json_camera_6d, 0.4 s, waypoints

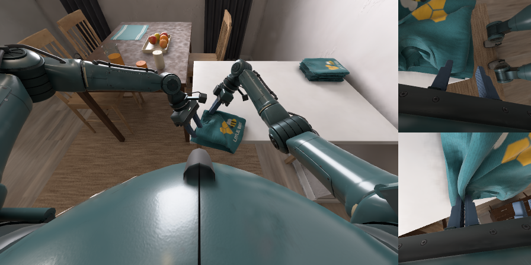R 61 -104 647, -48 65 59, 0 68 -74, 4. L -11 -10 554, 40 68 62, -42 74 -53, 44. Base. Head 0 54. Camera 1283, 0 -58 -81
{"right": {"position": [0.061, -0.104, 0.647], "rotation": [0.878, 0.353, 0.325, 0.001, 0.676, -0.737], "gripper": 0.004}, "left": {"position": [-0.011, -0.010, 0.554], "rotation": [0.815, 0.053, -0.576, -0.422, 0.736, -0.529], "gripper": 0.044}, "base": [0.000, 0.000, 0.000], "head": [0.001, 0.948]}

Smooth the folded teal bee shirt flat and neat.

{"right": {"position": [0.061, -0.105, 0.647], "rotation": [0.877, 0.352, 0.326, 0.002, 0.676, -0.737], "gripper": 0.004}, "left": {"position": [0.000, 0.005, 0.573], "rotation": [0.815, 0.053, -0.576, -0.422, 0.736, -0.529], "gripper": 0.044}, "base": [0.000, 0.000, 0.000], "head": [0.001, 0.948]}
